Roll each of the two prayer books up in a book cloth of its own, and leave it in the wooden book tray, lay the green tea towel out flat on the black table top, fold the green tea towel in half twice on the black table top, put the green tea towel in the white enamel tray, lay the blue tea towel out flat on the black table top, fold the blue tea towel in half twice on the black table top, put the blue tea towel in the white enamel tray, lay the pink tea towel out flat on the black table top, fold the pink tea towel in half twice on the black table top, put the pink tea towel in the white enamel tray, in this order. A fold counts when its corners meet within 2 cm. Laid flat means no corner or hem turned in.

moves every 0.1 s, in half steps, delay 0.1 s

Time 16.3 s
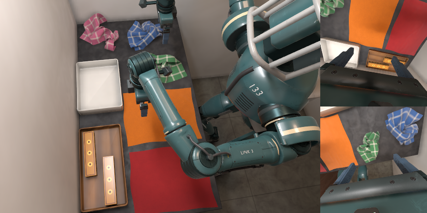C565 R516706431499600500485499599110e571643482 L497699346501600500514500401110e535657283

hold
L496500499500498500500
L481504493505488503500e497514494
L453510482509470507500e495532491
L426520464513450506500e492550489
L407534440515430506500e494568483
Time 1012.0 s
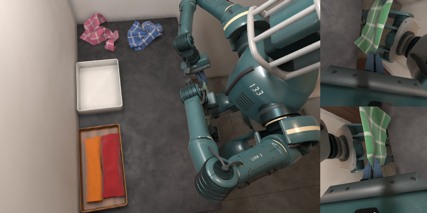C565 R565731383555575463417555488005e550694477 L566724348553584513583446512003e542650270

R516512502501498490500 L516514502501498490500
R512516502501500494500 L510518503501500494500
R510520503501500496500 L508520501501500496500
R508522501499500496500 L508524501501500494500
R508526501499500496500 L506528501
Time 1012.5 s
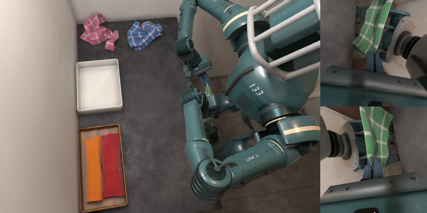C565 R568735384559572463420559488005e551697477 L569729348558581514580441512003e540656271

R508528501501500496500 L506528501499500496500
R508528501501500496500 L506530501501500496500
R508528501501500494500 L504532501501500494500
R506530501501500494500 L504530499
R504530501501500496500 L504530499499500496500e493518509
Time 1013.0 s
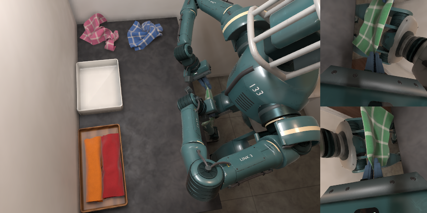C565 R570743384562569464423563488005e552700477 L570737348561578514577437511003e538662272

R506528501501500496500 L504530499501500494500e495520505
R504526501501500494500 L504528501501500494500
R504522501501500494500 L502524500501500494500
R502518500501500494500 L500520500501500494500
R500516500 L498518498
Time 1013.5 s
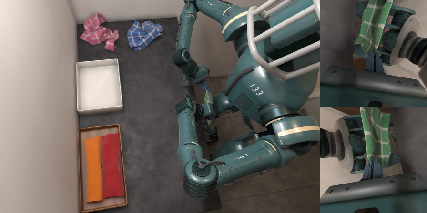C565 R571750384566566465427567489005e553703476 L571745348566574515573433511003e536669273

R496516499499500496500 L494516499499500496500
R490514499501500494500 L488514500501500494500
R484512498501500494500 L484514498501500494500
R479512497501500494500 L479512495501500494500
R477510497501500494500 L475512495501500494500
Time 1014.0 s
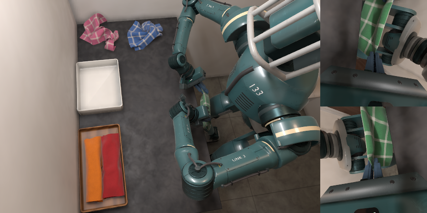C565 R568754384569563465430571489005e551706473 L568748348569571516570429510003e536674273

R473510496501500494500 L473512496499500494500
R473510496501500494500e484502486 L471510496499500494500
R473508496 L471508496501500494500
R473506496499500496500 L471506496
R469506496 L471506496500500498500
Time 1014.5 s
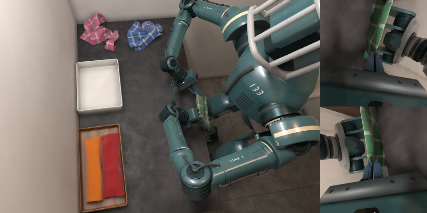C565 R561756383572560465434574490005e548707470 L560751347572567516566426510003e536678274

R467506496 L469506496
R465506495 L465506495
R463506495 L461504493
R457504494 L459504494
R455504494 L457504494
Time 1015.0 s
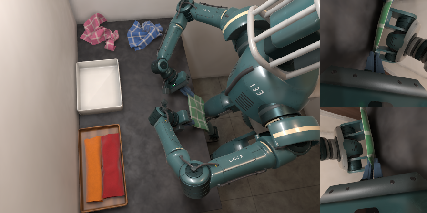C565 R549757381573559465434575490005e544709465 L549753345573567516566426510003e536680275

R453504492 L453504492
R451506493 L451504493
R449506493502500502500 L451504493
R449504493 L449504493
R451504493 L449504493
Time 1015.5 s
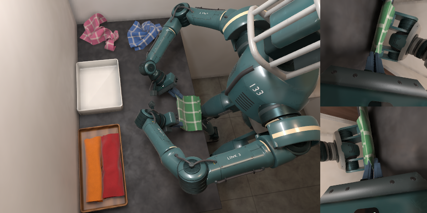C565 R536758379572560465434574490005e538710459 L535754343573567516566426510003e534682279

R451504493 L451502493e493504525
R451504493 L451502493e494504527
R451504495e476496471 L451502493e494508527
R453502494 L455504492
R457502494 L459502494
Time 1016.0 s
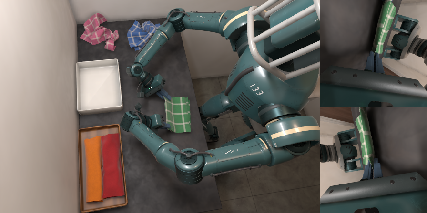C565 R522759377572560465434574490005e532710451 L522754341572567516566426509003e533684286

R459502494 L461504493
R463502495 L463502495
R467502496 L467502494
R471502496 L473502496498500498500
R477502497 L479502497
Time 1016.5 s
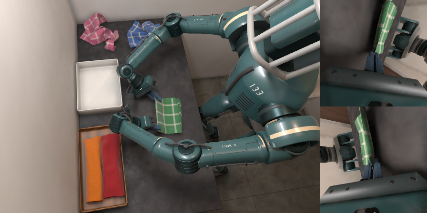C565 R513760376572559465434574490005e528710443 L513755340573567516566425510003e532688295

R484502498 L483500496500500500500
R492502499 L492500497
hold
R500500500
L500500500
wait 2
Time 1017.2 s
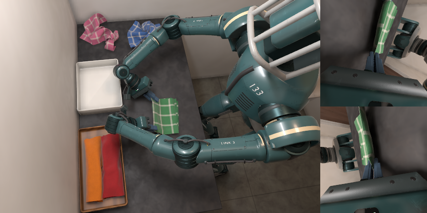C565 R512760375572560465434574490005e528710441 L511755339573567516566426510003e532689297

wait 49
L496506499
R498500500 L494512499498500502500
L492516499499500506500
L490518497499500508500
L490520497497500506500
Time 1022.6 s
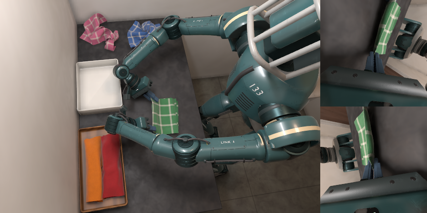C565 R511760375572560465434574490005e527710441 L509758339570569516569428510003e532691298

L490520499497500506500
L492514499499500506500
R500498500500500500510 L494510497501500504510
R500498500500500500505 L496506499499500504506
R498500502500500500508 L498502500498500502506
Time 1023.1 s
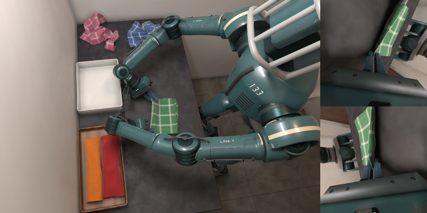C565 R511760375572560465434574490010e527710441 L507762339566573515572432511011e533692300

L498498500500500502500
R500498500500500500506
L500498500500500502500
L500498500
R498500500 L498498500500500502503
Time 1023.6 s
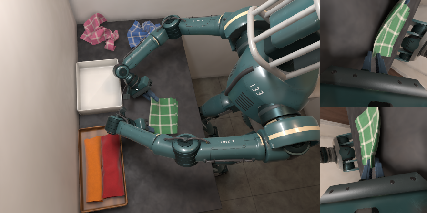C565 R511759375572560465434574490015e527710441 L507761339566574515573433511016e533691299

R494500501 L496498501498500502500
R490500501 L494498499499500504500
R488498502 L492498499499500504500
R484498502500498502500 L490498497501500506500
R482500502 L490498497501500506500
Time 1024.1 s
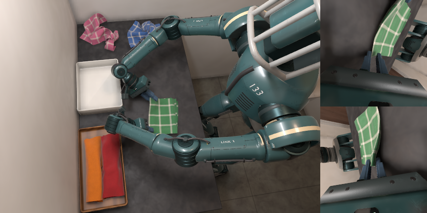C565 R508759376572560466433574490015e526709440 L505761338562577515576436511016e532690298

R482500502500500502500 L490496497499500506500
R480500505500500502500 L490496497499500506500
R478498505501500504500 L490496497499500506500
R480498503 L490496497499500508500
R484498504501498504500 L490496497499500508500
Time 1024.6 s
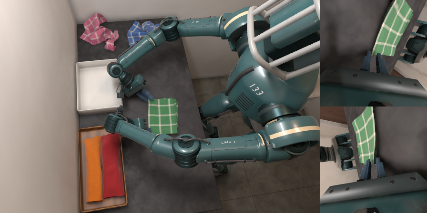C565 R503759377571562466432572490015e525708437 L502760338558580514580441512016e532687297

R487498506501498504503 L492494499499498508500
R489494506501498506500 L494492499497498510500
R488490504501500508500 L496488499498500512503
R489482506502500512500e496478517 L495482497500500512500
R491476507504498516500 L496478499500500514500
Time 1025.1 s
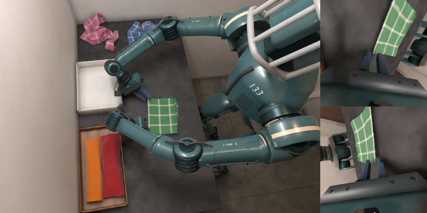C565 R500756378567567467427568490018e524705438 L501757337549586513585449513019e532681291

R491474505505498520500 L498476498498500516500
R493474505505498520503 L498476498498500514503e502458473
R494480503504498518500 L497476496500498514500e505462475
R496486503504498518500 L499480496500498514500e507464475
R500494500504498516500 L501484496500500512500
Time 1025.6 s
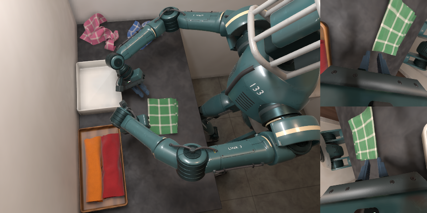C565 R498751379554579472417554491021e524700444 L500751336537592512591462515022e533671284

R504498501504498516500 L500482498502500512503
R510502501506498515500 L501484496502498512500
R516502500506498517500 L503486494502498512500
R522504499506498517500 L503488494502500512500
R526504500506498515500 L503486494504500512503
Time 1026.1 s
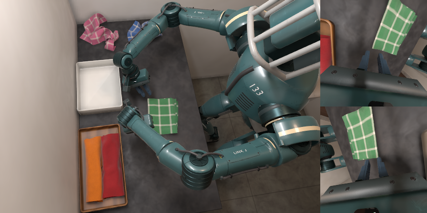C565 R502751379542588477409541492021e526698449 L501747335526596513595472515025e535665278

R528504498506498515500 L505486493504498512500
R530506498506498517500 L505486491504498512500
R534506499506498517500 L505488491504498512500
R536506499506498517500 L505486491504498512503
R538506499506500515500 L507488491504498512500
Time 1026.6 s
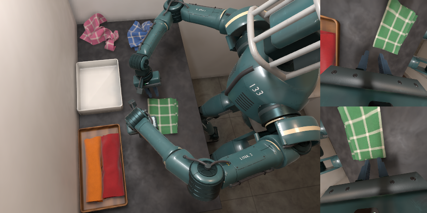C565 R511753379525595484403525493021e529698455 L503743333513598518597484516031e539659271

R538506499506500515500 L505488491503498510500
R536506499506498515500 L505490491503498510500
R536506499506498515500e503494506 L507490491503498510500
R536506499506498513500 L507490491503498510500
R536504499506498511503 L505490493503500510503
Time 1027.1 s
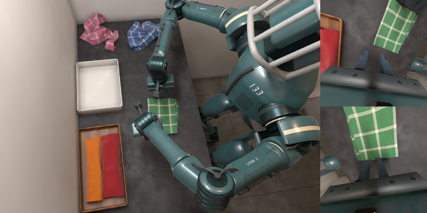C565 R521754379512599490401511493021e531697457 L504740330504598521598492518031e543655265

R532506500506500511500 L505492493505500507500
R530506500506500511500 L505494495505498505500
R526504498505498509500 L503494495503498506500
R522502499503498508500 L503494495501500506500
R518502500503500506500 L503494494501500506500
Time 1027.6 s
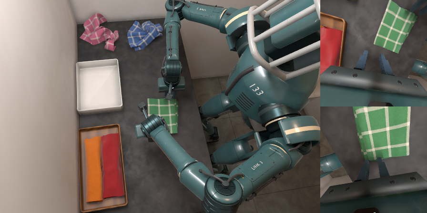C565 R528755379503600494400503492024e531698457 L505738329498597523598497518034e546653260

R514502500503500506500
R508502499 L500498498502500502500
L500500500
L500500500500500500500
hold
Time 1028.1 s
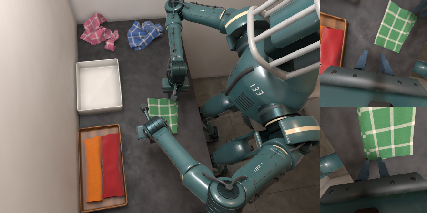C565 R530756379501600495400500492024e530699456 L506738328496597524598499518034e547653259

L500500500
R500500500502506500500
R500500498502514498500
R500500498500520498500
R500500498500522500500
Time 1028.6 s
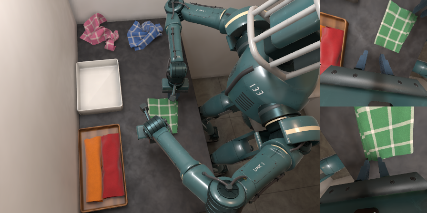C565 R530756378501600495400501503024e530699456 L506738328497597524598499518034e547653259

R499500496502524500500
R499500496502528498500
R499502496502530498500
R499502496502532500500
R499500496502534500500
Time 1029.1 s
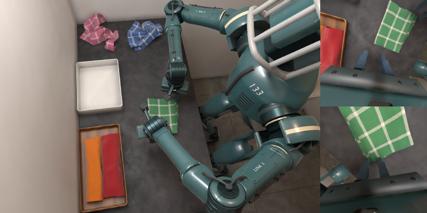C565 R530756377501600497404502528024e530701454 L506738328497597524598499518034e547653259

R497500496500534500500
R497500496500536500500e497500496
R499500496502536498503
R499500496502536498500
R499502496502538500500
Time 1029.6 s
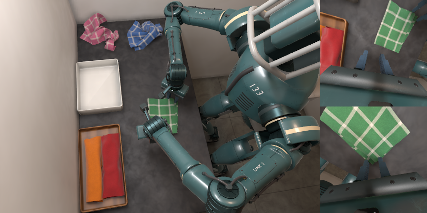C565 R529756376501600497421502561027e530703453 L506738328497597524598499518034e547653259

R499502496502536500500
R499500494502536500500
R499500496502534500500
R499502496500532500500
R499502496500530500500
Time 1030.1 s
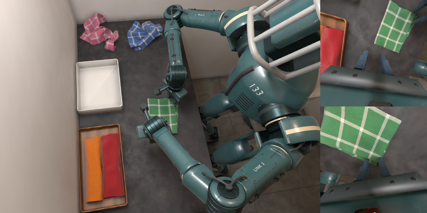C565 R529756375500600498445502583027e530705451 L506738328497597524598499518034e547653259

R499502496502528500500
R499500496502526500500
R500500498500524500500
R500504498500522500500
R500506498500520500500
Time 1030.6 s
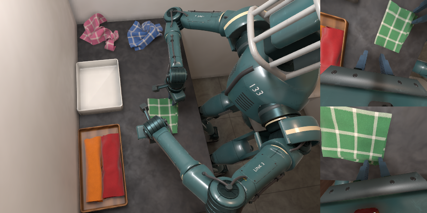C565 R529757374500600499464501593027e530707450 L506738328497597524598499518034e547653259

R500508498500520500500
R500510498502520500500
R499512496502518500500
R499512496500518500500
R500512498500516500500
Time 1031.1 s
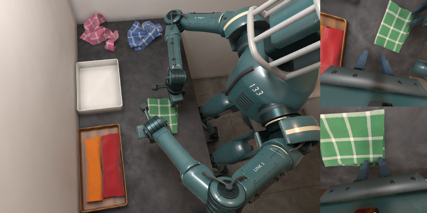C565 R529760374500600499483501599027e531710448 L506738328497597524598499518034e547653259

R500510500500514500500
R500510500500510500500
R500508500500508500500
hold
hold
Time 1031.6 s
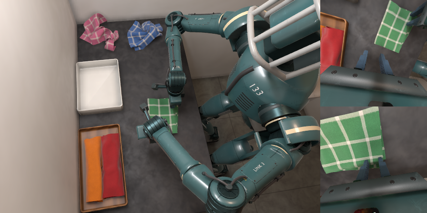C565 R529762373500600499490501600027e532711448 L506738328497597524598499518034e547653259

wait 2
R500502500
R500504500
R500506500
R500506500
R500506498
R500506498
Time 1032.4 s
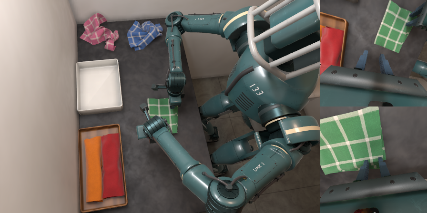C565 R529763373500600499490501600027e532712448 L506738328497597524598499518034e547653259

R500506500
hold
hold
R500504500500500500495
hold
hold
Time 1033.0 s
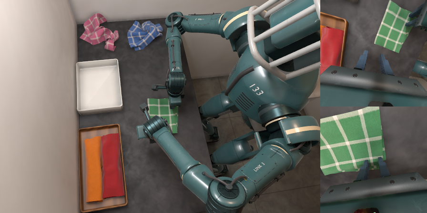C565 R529763373500600500490501600023e532712448 L506738328497597524598499518034e547653259

hold
R500504500500500500494
hold
hold
hold
R500506500500500500494
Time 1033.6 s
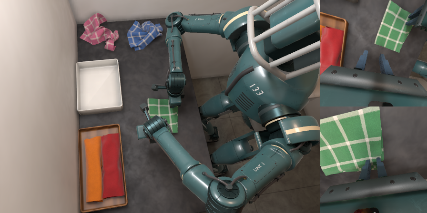C565 R529763373500600500490500600014e532712448 L506738328497597524598499518034e547653259

hold
R502504500
hold
R500504500500500498497
R500504500500500498497
R500504500500500500497
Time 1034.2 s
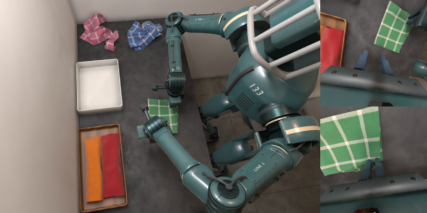C565 R529763373500600500490500600007e532712448 L506738328497597524598499518034e547653259

hold
hold
hold
R502506500500500500495
hold
R502504500
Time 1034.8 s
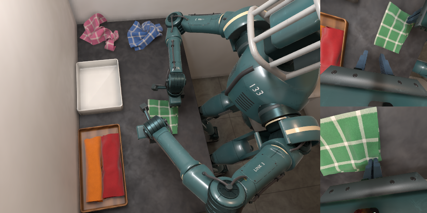C565 R529763373500600500490500600000e532712448 L506738328497597524598499518034e547653259

hold
hold
hold
hold
hold
R500506500
hold
R502504500
hold
hold
hold
hold
R500506500
hold
hold
R500504500
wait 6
R502506500
hold
R500504500
hold
hold
hold
hold
hold
R502506500
hold
R500504500
hold
hold
hold
hold
R502506500
hold
hold
R500504500
hold
hold
hold
R500506500
hold
hold
hold
hold
R502498500
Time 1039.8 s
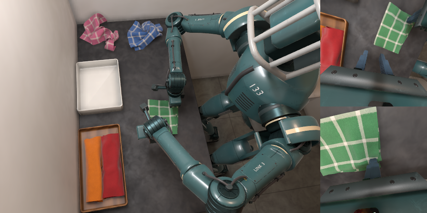C565 R529763373500600500490500600000e532712448 L506738328496597524598499518034e547653259

R502492500500500500507
R500488500
R500486500498500500512
R500490498
R499494496500500500513
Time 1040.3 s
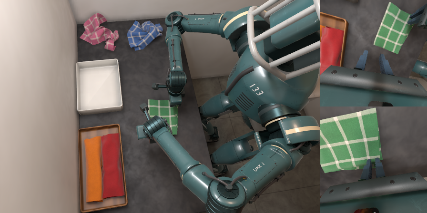C565 R529761373500600499490501600012e532711448 L506738328497597524598499518034e547653259

R501496492502498500500
R502498488500498500516
R502500488500498500500
R500500488500498500509
R501498490
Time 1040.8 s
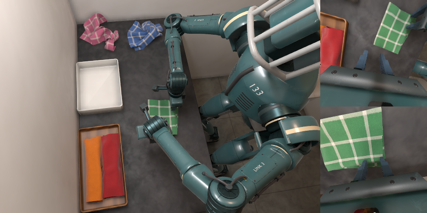C565 R529760370500600500489500599042e530712445 L506738328497597524598499518034e547653259

R501498492
R501502496
R500506498
R500508500
R502508500
